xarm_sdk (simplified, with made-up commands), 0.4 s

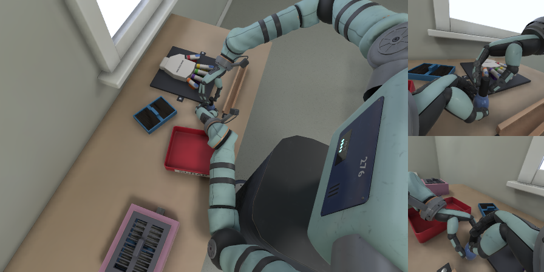R 415 -201 867, -38 49 -79, 79 61 0, 14, tips 6 28 102, 18 52 105, 4 56 106. L 416 -194 823, 2 -78 -63, -100 -3 1, 25, tips 13 -20 104, 17 -58 106, 2 -57 105. Base. Camera 268 227 1513, 15 -40 -90, -90 -44 5
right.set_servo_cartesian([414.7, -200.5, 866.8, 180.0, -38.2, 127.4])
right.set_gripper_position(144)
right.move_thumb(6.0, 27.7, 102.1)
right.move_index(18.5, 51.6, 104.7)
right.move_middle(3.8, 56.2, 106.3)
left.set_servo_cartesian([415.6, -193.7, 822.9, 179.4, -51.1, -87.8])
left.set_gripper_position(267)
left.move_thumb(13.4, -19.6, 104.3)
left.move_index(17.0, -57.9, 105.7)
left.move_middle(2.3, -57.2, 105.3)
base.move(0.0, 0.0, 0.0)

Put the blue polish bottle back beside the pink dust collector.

right.set_servo_cartesian([415.5, -200.9, 866.5, 180.0, -38.2, 127.3])
right.set_gripper_position(251)
right.move_thumb(11.8, 21.3, 104.6)
right.move_index(19.9, 57.4, 105.5)
right.move_middle(4.9, 57.7, 105.1)
left.set_servo_cartesian([415.2, -193.7, 822.0, 179.4, -51.0, -87.7])
left.set_gripper_position(114)
left.move_thumb(15.4, -45.8, 95.4)
left.move_index(16.7, -37.7, 99.0)
left.move_middle(3.6, -48.3, 102.3)
base.move(0.2, 0.0, 0.0)
